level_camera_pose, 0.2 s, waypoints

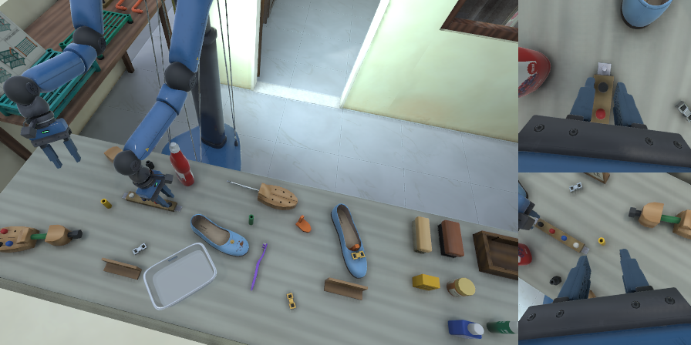R -569 746 466, 22 87 -45, -89 0 -45, 45. L -292 915 413, 31 95 -10, -30 0 -95, 30. Base. Camera 980, 4 86 51, 100 -5 0
R358686366522587455411500455045 L427729353531595490470500405030 B500500500

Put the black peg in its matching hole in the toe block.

R358686367522587455410500456045 L427729353530595491470500404030
